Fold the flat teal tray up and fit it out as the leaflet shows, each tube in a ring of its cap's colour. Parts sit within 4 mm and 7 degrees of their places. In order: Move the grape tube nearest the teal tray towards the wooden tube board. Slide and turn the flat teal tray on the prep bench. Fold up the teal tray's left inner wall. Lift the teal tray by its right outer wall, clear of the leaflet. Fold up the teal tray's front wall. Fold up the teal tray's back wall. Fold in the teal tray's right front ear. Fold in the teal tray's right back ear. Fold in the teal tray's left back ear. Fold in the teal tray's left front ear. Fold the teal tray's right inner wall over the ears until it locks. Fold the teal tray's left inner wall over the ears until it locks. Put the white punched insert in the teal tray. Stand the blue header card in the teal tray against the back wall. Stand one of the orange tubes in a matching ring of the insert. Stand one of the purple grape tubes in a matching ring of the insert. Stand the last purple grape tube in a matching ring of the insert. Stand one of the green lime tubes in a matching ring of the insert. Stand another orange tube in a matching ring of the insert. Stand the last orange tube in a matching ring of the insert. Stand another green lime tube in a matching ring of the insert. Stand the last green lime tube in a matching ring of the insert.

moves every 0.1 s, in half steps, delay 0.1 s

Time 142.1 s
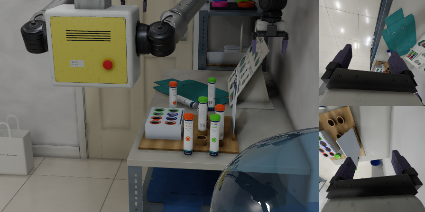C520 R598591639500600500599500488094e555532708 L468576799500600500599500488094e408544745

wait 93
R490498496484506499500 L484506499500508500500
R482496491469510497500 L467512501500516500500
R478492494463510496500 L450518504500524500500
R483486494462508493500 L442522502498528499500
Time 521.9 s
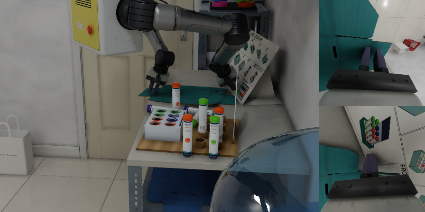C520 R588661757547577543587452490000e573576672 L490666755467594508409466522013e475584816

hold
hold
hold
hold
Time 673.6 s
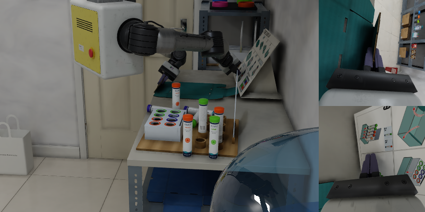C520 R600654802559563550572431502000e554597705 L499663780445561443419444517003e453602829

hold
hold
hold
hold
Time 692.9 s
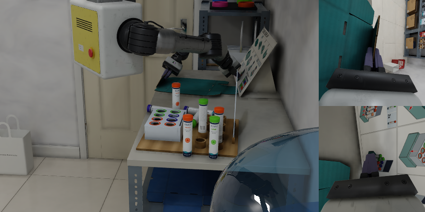C520 R601658801560565546573432502000e553599705 L504662800444566449417452528003e455600828

hold
hold
hold
L491512488
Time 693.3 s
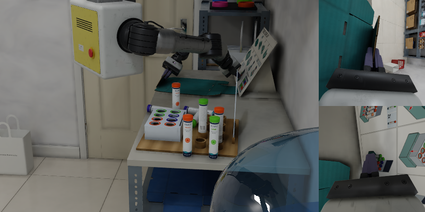C520 R601658801560565546573432502000e553599705 L504662800444565449417451528003e455600828

R530504493
L491510485
L491510485497502505500
L492510483
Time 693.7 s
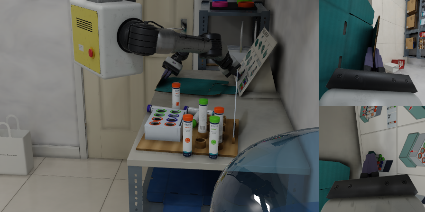C520 R601658801560565546573432502000e553599705 L504662799444566449417451528003e455600829

L492512483494502506500
L490512482495502504500
R533504492 L490512482
L490512482495502504500
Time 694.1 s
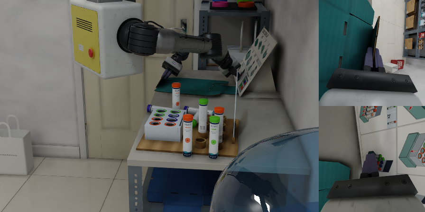C520 R600658801560565546573432502000e553599705 L503662798444566449417451527003e455600829

hold
R535504493 L491512485
L491512485495502504500
hold
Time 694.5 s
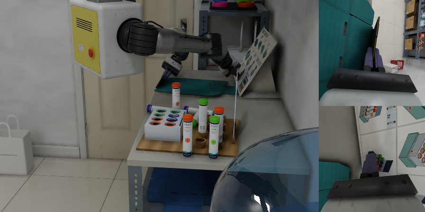C520 R600658801560566546573432502000e553599705 L503662797444566449417451527003e454601829

hold
hold
hold
hold
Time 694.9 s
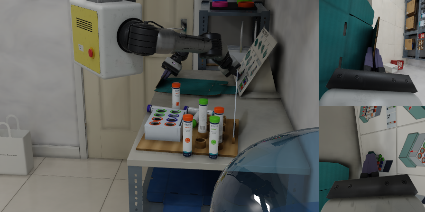C520 R600658801560566546573432502000e553599705 L503662797444566449417450526003e454601829

hold
R533506492
hold
hold
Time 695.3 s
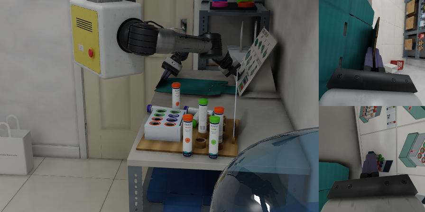C520 R601657801560565546573432502000e553599705 L503662797444565448417450527003e454601829

L493512489495502504500
hold
L493510489494500506500
L493510489497498505500
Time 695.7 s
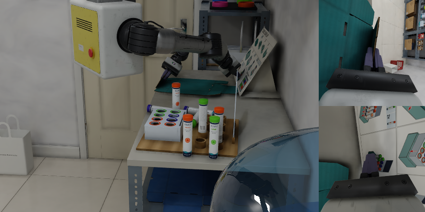C520 R601657801560565546573432502000e553599705 L503662797444565448417450526003e454601829

L493512489497498505500
R533504492 L493512489
L493512489497498505500
L493512489499496506500
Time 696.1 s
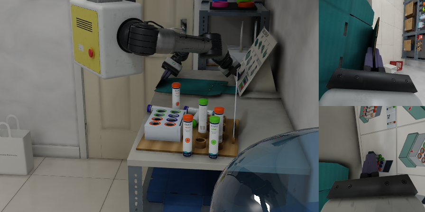C520 R601657801560565546573432502000e553599705 L503662797444564447418449526003e455601828

hold
L493512489500496504500
hold
hold
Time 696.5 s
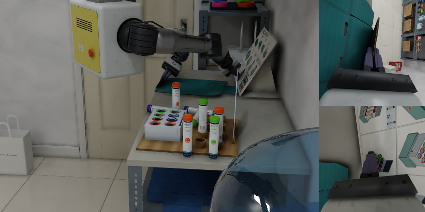C520 R601657801560566546573432502000e553599705 L503662796443563447419448525003e455601828

hold
L494512491498496503500
R531504491
hold
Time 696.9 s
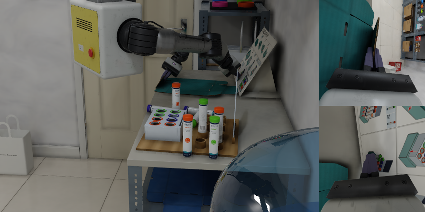C520 R601657801560565546573432502000e553599705 L503662796443563447419448525003e455601828

hold
L495512492
hold
hold
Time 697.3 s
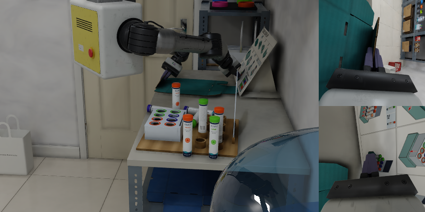C520 R601657801560565546573432502000e553599705 L503662796443563447419447525003e455601828

hold
L494512491
L495512490
L495512490
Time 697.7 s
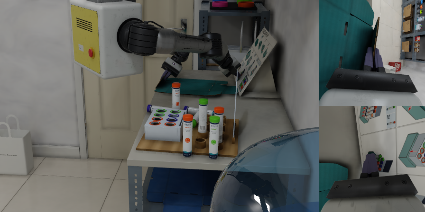C520 R601657801560565546573432502000e553599705 L503662796443563447419447525003e455601828

L495512490
L495510490
L496510488
hold
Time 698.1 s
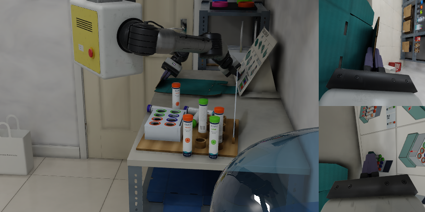C520 R601657801560565546573432502000e553599705 L503662796443562446419447525003e455602828

L496512488
L495512490499498502500
R532504494
L496510488
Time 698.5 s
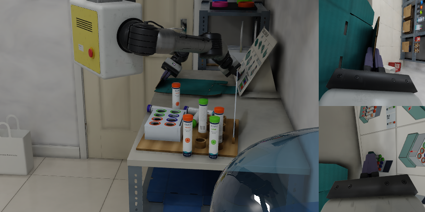C520 R601657801560565546573432502000e553599705 L503662795443563446419447524003e455602828

hold
hold
hold
hold
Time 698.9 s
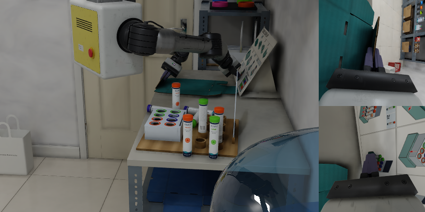C520 R601657801560565546573432502000e553599705 L503662795443563446419447524003e455602828

hold
hold
hold
hold
hold
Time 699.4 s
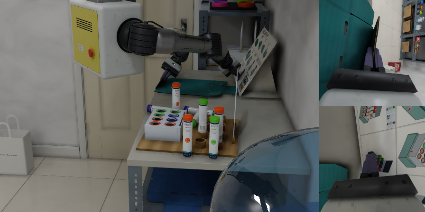C520 R601657801560565546573432502000e553599705 L503662795443563446419447524003e455602828

hold
L495510490
hold
L496510488
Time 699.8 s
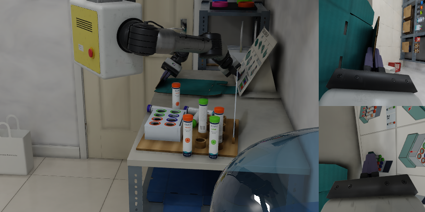C520 R601657801560565546573432502000e553599705 L502662795444563446418447524003e454602828

hold
hold
L496510488498498503500
hold
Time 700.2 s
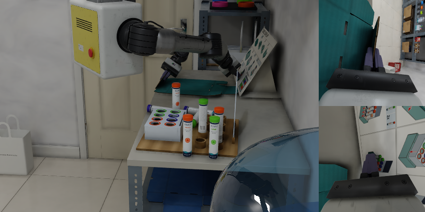C520 R601657801560565546573432502000e553599705 L502662795444563446418447524003e454602828

hold
L493510489
hold
L495512490
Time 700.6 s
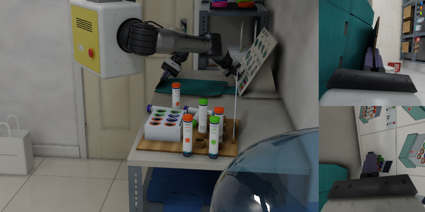C520 R601657801560565546573432502000e553599705 L502662794444563446418447523003e454601828

L495512490498498503500
R523508489
hold
hold
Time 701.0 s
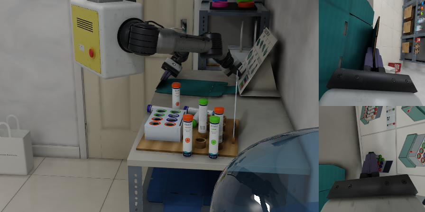C520 R602656801561565547572431502000e553599705 L503662794444563446418448523003e454602828

hold
hold
hold
hold
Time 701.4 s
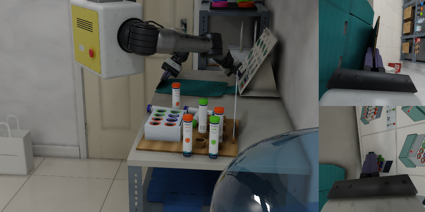C520 R602656801561564547572431502000e553599705 L503662794444563446418447523003e454602828

hold
hold
hold
L492508490
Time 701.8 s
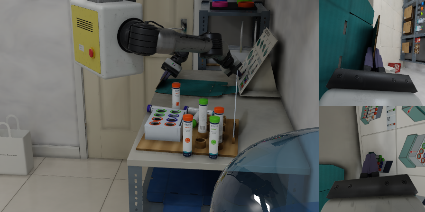C520 R602657801561564547572431502000e553599705 L503663794444563446418447523003e454602828

L492510490498498503500
R520508491
L493510489
R518506490 L495510490500498504500
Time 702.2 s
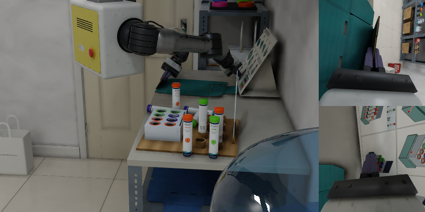C520 R602657801561565547572431502000e553599706 L503662794444562445418447522003e454602828

hold
L493510489
R520508491 L495510490498496503500
R520506491
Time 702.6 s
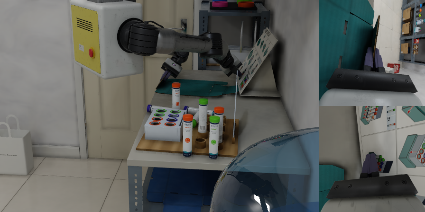C520 R602656801561565546572431502000e553599705 L503663793444562445419446522003e454602828

L496508491
R520506491 L495508490
hold
hold
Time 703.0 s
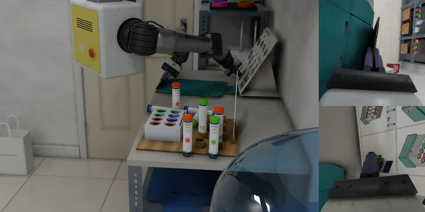C520 R602656801561565547572431502000e553599705 L503662793444561445419445522003e454602828

L494512491
hold
L495512490498496503500
hold
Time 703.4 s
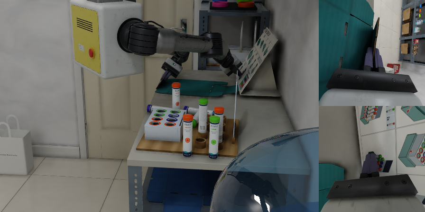C520 R602656801561564546572431501000e553598705 L503662793444562445419446522003e455602828

hold
hold
hold
R518508490 L493512489
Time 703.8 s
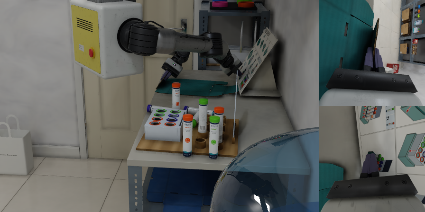C520 R602656801561564546572431501000e553599705 L503662793443561445419445522003e455602828

R502500497 L500502496500498500500
hold
L501504494500500500500
hold
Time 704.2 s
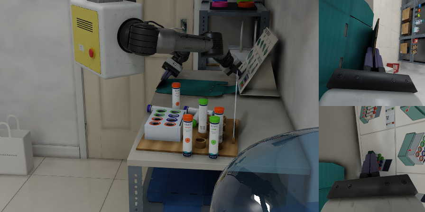C520 R602655801561564546572431501000e553598705 L503662793443562446419445522003e455602828

hold
L500504496
hold
hold
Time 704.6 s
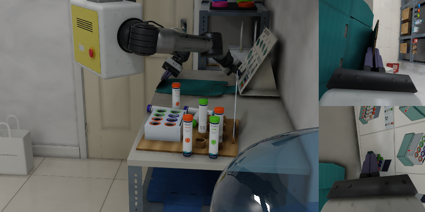C520 R602655801561564546572430501000e553598705 L503661793443561446420445522003e455602828

L500504493
hold
L498506492
R507504497 L496506491
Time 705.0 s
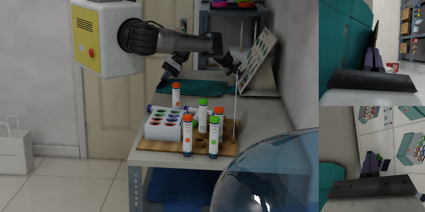C520 R602655801561564546572430501000e553598705 L503661793443562446419445522003e455602828

L497506489
R508504495 L496506491
L496506491
L495506490
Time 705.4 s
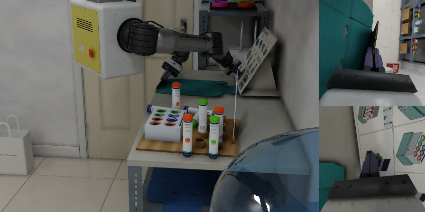C520 R602655801561564546572430501000e554598705 L503661793443562446419445522003e455602828

hold
L496506491497498501500
R509504496 L495506490
hold
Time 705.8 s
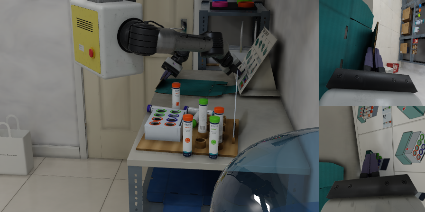C520 R602655801561564546572430501000e554598705 L503661792444562446419445522003e454602828

hold
hold
R509506496
hold
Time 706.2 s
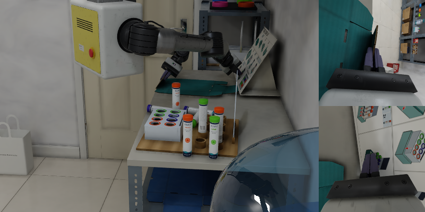C520 R602655801561564546572430502000e554598705 L503661791443562446419445522003e454602828

hold
hold
hold
hold
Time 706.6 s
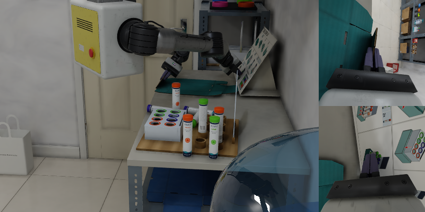C520 R602655801561564546572430501000e554598705 L503661791443562446419445522003e454602828

hold
R508506495
hold
hold
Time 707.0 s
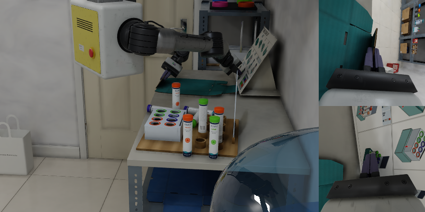C520 R602655801561564546572430501000e554598705 L503661791443562446419445522003e454602828

hold
hold
R502504489 L498506496499498502519
R493500481 L501502498500498500500
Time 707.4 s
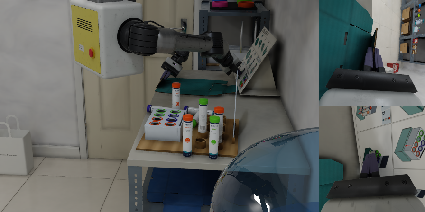C520 R602655801561564546572430501000e555597704 L503661792443561445419445522003e454602828

R484494473 L503498502
R473488471 L506494506
R469484474 L506490509
R471486478 L506492509
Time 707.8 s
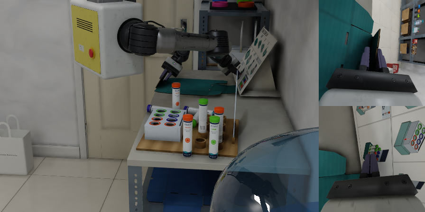C520 R597653795561564546572430501000e561594697 L503660792443562445419445522022e454601828

R478490482 L506494506
R485494486e510486487 L503496502
R491496492e505488496 L502498501
hold
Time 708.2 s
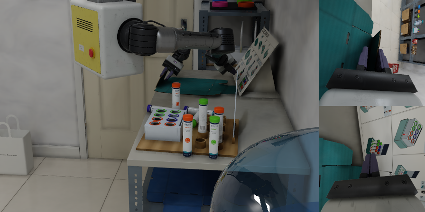C520 R593651792561564546572430501000e564591694 L504659793444562445419445522022e455601828

hold
hold
hold
hold
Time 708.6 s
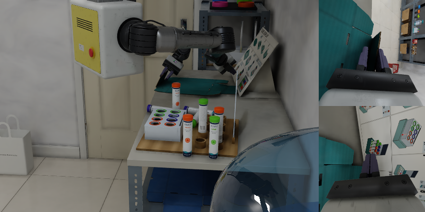C520 R593651791561564546572430501000e564591694 L504659793444562445419445522022e455601828

L499500502
L496502500
hold
hold
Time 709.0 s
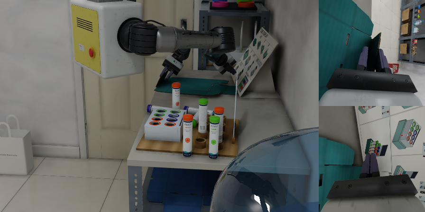C520 R593651791561564546572430501000e564591694 L504659793444562445419445522022e454601829

hold
hold
hold
hold
